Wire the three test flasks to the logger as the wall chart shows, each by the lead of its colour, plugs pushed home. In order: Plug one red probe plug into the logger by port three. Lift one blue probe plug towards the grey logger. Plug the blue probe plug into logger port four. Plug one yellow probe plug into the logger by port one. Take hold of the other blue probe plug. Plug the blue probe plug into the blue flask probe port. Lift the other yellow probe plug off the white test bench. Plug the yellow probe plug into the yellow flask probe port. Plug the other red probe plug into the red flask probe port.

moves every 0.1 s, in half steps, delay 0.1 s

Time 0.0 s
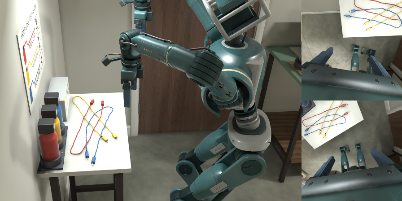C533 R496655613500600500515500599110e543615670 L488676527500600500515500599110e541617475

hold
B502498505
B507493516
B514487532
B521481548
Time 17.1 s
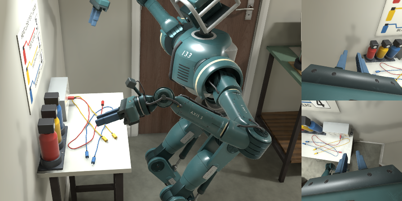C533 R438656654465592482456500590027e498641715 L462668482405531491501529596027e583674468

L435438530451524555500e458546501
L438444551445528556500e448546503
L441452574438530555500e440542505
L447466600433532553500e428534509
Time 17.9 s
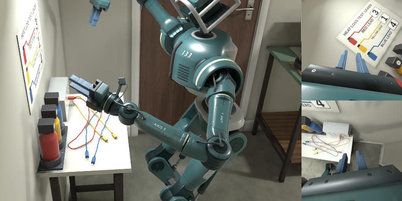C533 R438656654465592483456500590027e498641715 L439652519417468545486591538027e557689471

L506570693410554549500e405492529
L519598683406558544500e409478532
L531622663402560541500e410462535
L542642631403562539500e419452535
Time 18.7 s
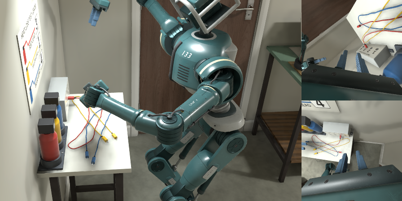C533 R438656654465592482456500590027e498641715 L451702574492551586424553462027e520676485

L512604420406550513500e453428545
L502576396408546508500
L494546383413538505500
L486516377419530502500
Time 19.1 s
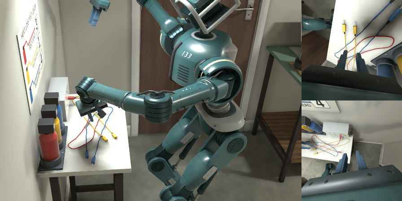C533 R438656654465592482456500590027e498641715 L452722555509594533407520469027e510663494

L484492381424524500500
L483474393432518498500
L484464405441514498500
L488460421451508500500
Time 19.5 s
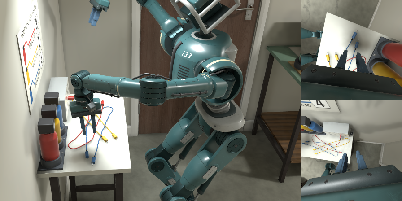C533 R438656654465592482456500590027e498641715 L448719530510597479403505478027e506653502

L491460440460506500500
L492466457470504499500
L496476473481502498500
L497490486491500500500
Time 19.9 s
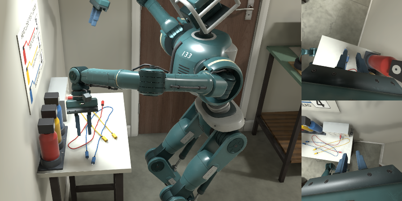C533 R438656654465592482456500590027e498641715 L446711518509588453402500481027e505647506

L500498496
hold
hold
hold
L499526516
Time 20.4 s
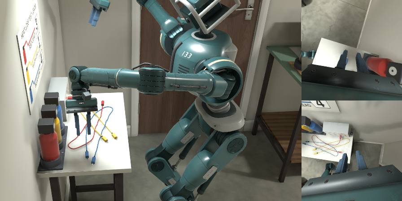C533 R438656654465592482456500590027e498641715 L446710517509587451402500481027e505646507

L497554530
L495580540499500498500
L494588543
L496578533
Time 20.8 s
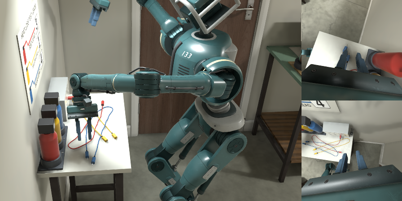C533 R438656654465592482456500590027e498641715 L446723523510586451402501481027e502651510

L499558521
L499530507
L499510503
hold
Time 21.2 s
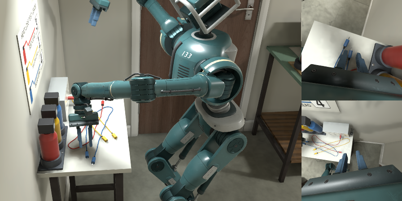C533 R438656654465592482456500590027e498641715 L445733527510587451402500481027e498659514

hold
L503514496500502500500
L504530496500504500500e499508498
L503538496e497510504
L502536499e497516504
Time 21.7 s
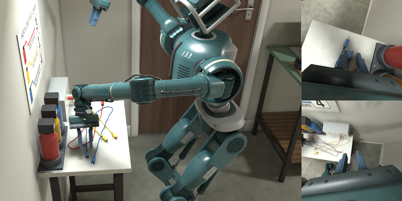C533 R438656654465592482456500590027e498641715 L446736527509587451402500483027e498660514

L502532499
L500522500
hold
hold
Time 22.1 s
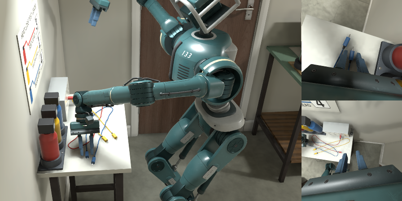C533 R438656654465592482456500590027e498641715 L446742527509587451401500483027e498663515

hold
L500500500500500500473
hold
hold
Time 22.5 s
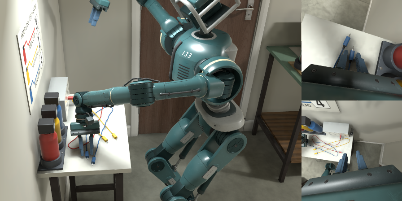C533 R438656654465592482456500590027e498641715 L446743527509587451401500483021e498663515

hold
hold
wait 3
L499476503500502500500
L499450507501504502500
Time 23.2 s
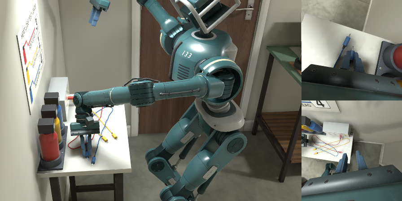C533 R438656654465592482456500590027e498641715 L446743527509587451401500483012e498663515

L498442523500510504500
L497450539498516505500
L493460555500524509500
L492470564499532512500
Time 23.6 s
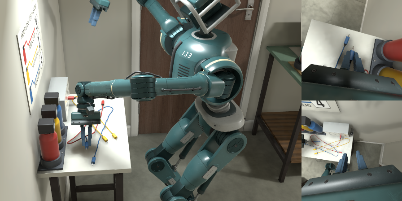C533 R438656654465592482456500590027e498641715 L445732531503587450400498490012e499656515

L492478573500536513500
L491484576502534513500
L491490578504534512500
L491492578504534513500
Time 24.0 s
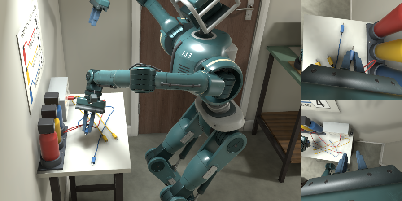C533 R438656654465592482456500590027e498641715 L444727546483586452402489515012e498651519

L492494580504534513500
L492496580506536513500
L492498580506536513500
L495496580508536512500
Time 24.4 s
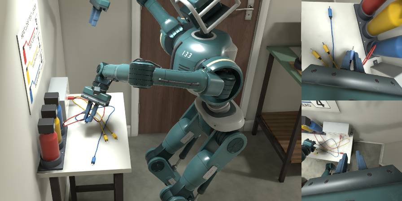C533 R438656654465592482456500590027e498641715 L442726563464585462410479539012e497650523

L495496580508534512500
L493496581508534512500
L494496583509534509500
L496496582509536509500e495500522
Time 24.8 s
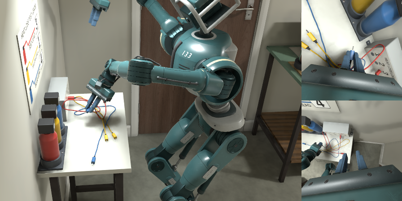C533 R438656654465592482456500590027e498641715 L441725580448583478425469559012e496650528

L496496582512536510500e496500520
L496496582512534510500
L496498582512534507500
L493498581512536507500
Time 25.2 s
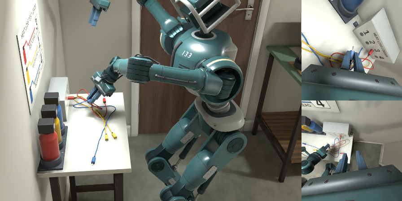C533 R438656654465592482456500590027e498641715 L440724598440580499445460573012e495650533

L488498580512536507500
L483502580512534505500
L475506577512534505500
L467512570513534505500
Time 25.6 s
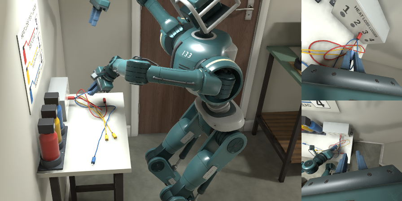C533 R438656654465592482456500590027e498641715 L438725616440577522467451581012e493655537

L453516554513532503500
L446522540512526501500
L447522519508518503500
L456520506
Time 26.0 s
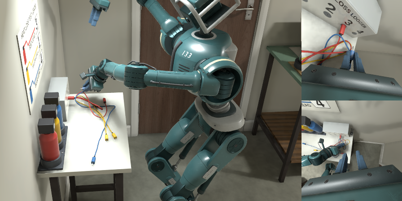C533 R438656654465592483456500590027e498641715 L429728629446573541487444582012e492663542

L472512498
L491506500500500500500
L499500498
hold
